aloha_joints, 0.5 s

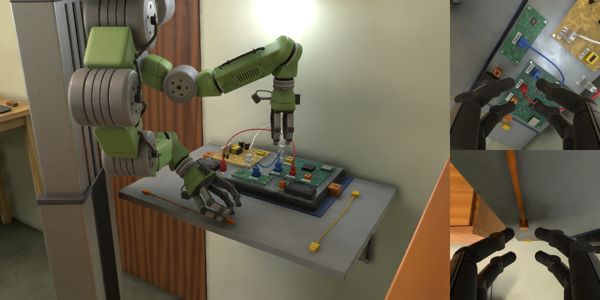R joints -83 -45 66 56 -1 -133 75, 287 -52 38, 69 -47 -55, 56 83 0, 26, tips 19 -21 147, 18 21 147, -18 22 147, -18 -21 146. L joints -8 -28 83 60 64 -153 -18, 448 150 165, 0 0 -100, 0 100 0, 27, tips 18 22 146, 18 -22 147, -18 -21 146, -18 21 146. Torso joints 832. Base. Camera 257 -1045 618, 2 92 -38, 100 -2 0
[-0.131, -0.497, 1.453, 1.045, 1.123, -2.670, -0.320, 0.22, 0.018, 0.022, 0.146, 0.018, -0.022, 0.147, -0.018, -0.021, 0.146, -0.018, 0.021, 0.146, -1.451, -0.789, 1.160, 0.983, -0.026, -2.320, 1.307, 0.21, 0.019, -0.021, 0.147, 0.018, 0.021, 0.147, -0.018, 0.022, 0.147, -0.018, -0.021, 0.146, 0.832, 0.000, 0.000, 0.000]

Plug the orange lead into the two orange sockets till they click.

[-0.131, -0.496, 1.452, 1.044, 1.123, -2.670, -0.320, 0.22, 0.018, 0.022, 0.146, 0.018, -0.022, 0.147, -0.018, -0.021, 0.146, -0.018, 0.022, 0.146, -1.460, -0.762, 1.129, 0.953, -0.048, -2.299, 1.320, 0.21, 0.019, -0.021, 0.146, 0.018, 0.021, 0.146, -0.018, 0.021, 0.146, -0.018, -0.021, 0.146, 0.832, 0.000, 0.000, 0.000]
